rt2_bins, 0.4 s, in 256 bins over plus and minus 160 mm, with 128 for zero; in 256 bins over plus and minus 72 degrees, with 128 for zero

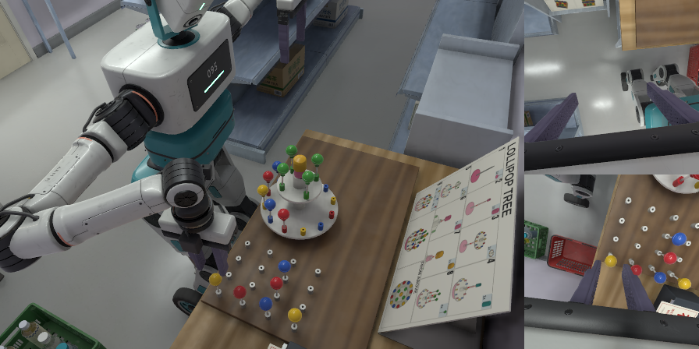R 327 -391 143, 0 1 -100, 99 11 1, 39. L 250 299 259, 0 0 -100, 0 -100 0, 128. Base. Camera 612 -690 823, -31 61 -73, 92 40 -6

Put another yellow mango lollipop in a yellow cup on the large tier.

0 127 127 112 128 128 126 177 128 128 128 128 128 128 0 128 128 128
